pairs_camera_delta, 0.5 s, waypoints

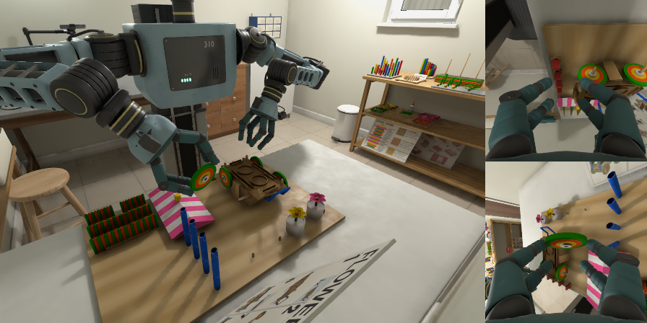R -85 19 466, 67 58 46, -63 77 -5, 56, tips 18 -36 131, 19 36 131, -19 29 130, -19 -30 130. L 26 -63 745, -41 90 13, 58 37 -73, 38, tips 19 27 131, 19 -27 131, -19 -27 131, -19 27 131. Base. Camera 429, 0 -86 -51

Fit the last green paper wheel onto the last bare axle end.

R: position x=+26 y=+5 z=+39 rotation rx=-28.5 ry=-33.6 rz=-26.4 grip=-15 thumb thumb_x=+0 thumb_y=+4 thumb_z=+0 index index_x=+0 index_y=-7 index_z=-1 middle middle_x=+0 middle_y=+0 middle_z=+0 ring ring_x=+0 ring_y=-1 ring_z=+0 | L: position x=+0 y=+0 z=+0 thumb thumb_x=+0 thumb_y=+0 thumb_z=+0 index index_x=+0 index_y=+0 index_z=+0 middle middle_x=+0 middle_y=+0 middle_z=+0 ring ring_x=+0 ring_y=-1 ring_z=+0 | base forward=+0 left=+0 turn_left=+0.0
